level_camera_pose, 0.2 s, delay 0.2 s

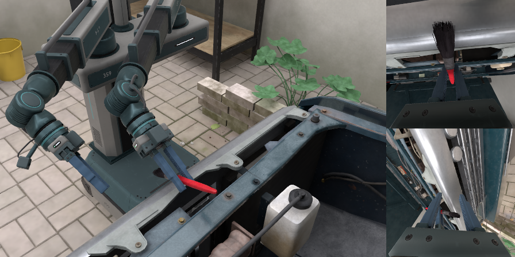R -200 598 548, 70 59 -41, -15 68 72, 44. L -16 582 542, 60 52 -60, 71 0 70, 16. Camera 1497, 0 62 78, 100 0 0
R450649387570559459485568572044 L496645386560552440571500570016

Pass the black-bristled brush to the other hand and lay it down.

L499651384555563445571500570000
